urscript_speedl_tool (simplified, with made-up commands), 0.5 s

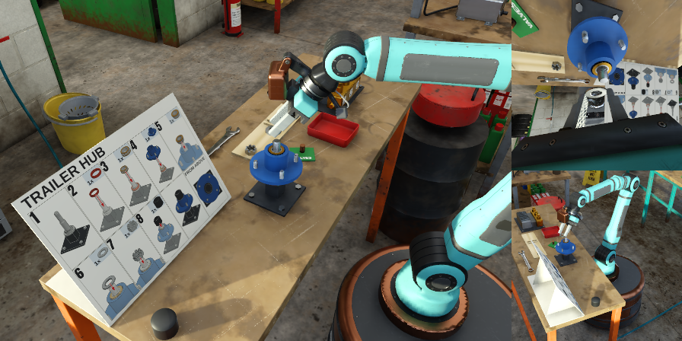R 42 581 831, -60 80 6, -9 1 -100, 36. Base. Camera 1644, 0 65 76, 100 1 0

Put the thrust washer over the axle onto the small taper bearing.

speedl(in_tool([0.007, 0.012, 0.004, 0.00, 0.01, 0.01]), a=5)
rq_move(196)
set_base([0.000, 0.000, 0.000])
